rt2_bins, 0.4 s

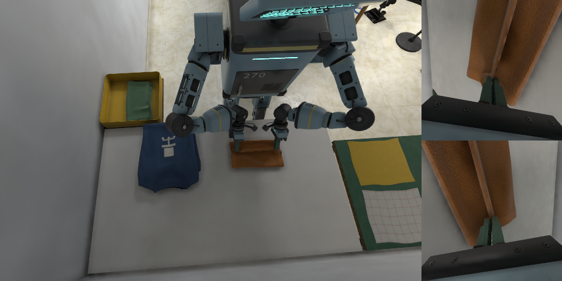R 315 -111 57, 60 0 -80, 80 -1 60, 5. L 319 104 58, 61 -2 -80, -80 0 -61, 4. Base. Camera 658 -280 1114, -35 3 -94, 6 100 1

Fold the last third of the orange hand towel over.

0 125 129 127 128 133 128 241 125 128 126 130 134 128 255 128 128 128
